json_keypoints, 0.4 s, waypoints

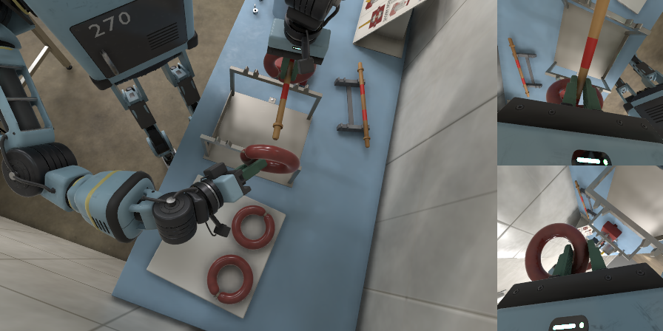R 531 58 275, -13 93 -35, -44 -37 -82, 29. L 401 231 323, -1 0 -100, -71 -70 1, 13. Base. Camera 675 -81 851, -25 21 -95, 54 84 4
{"right": {"points": [546.6, -53.3, 316.7, 542.1, 67.1, 294.5, 520.4, 48.9, 254.5]}, "left": {"points": [401.7, 231.4, 442.9, 389.3, 219.6, 323.0, 412.5, 242.5, 322.8]}, "base": [0.0, 0.0, 0.000]}

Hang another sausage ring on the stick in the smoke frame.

{"right": {"points": [459.6, 26.8, 322.4, 460.1, 144.3, 290.3, 443.2, 127.3, 255.5]}, "left": {"points": [401.5, 231.3, 443.6, 393.4, 224.1, 323.7, 407.7, 238.2, 323.5]}}
